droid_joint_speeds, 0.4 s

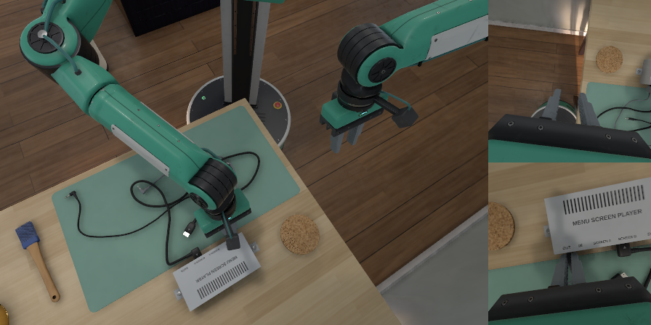R joints 78 11 -94 69 -107 63 -153, 714 35 33, 25 18 -95, 58 -81 0, 7. L joints 112 50 -115 121 -98 82 -78, 528 259 193, 21 18 -96, 53 -85 -4, 32. Torso joints 678. Camera 808 50 706, -38 0 -93, -9 99 4

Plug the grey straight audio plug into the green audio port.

[0.01, 0.06, -0.01, 0.12, -0.03, 0.01, 0.06, 1.00, 0.00, 0.00, 0.00, 0.01, 0.00, 0.00, 0.01, 0.71, 0.000]
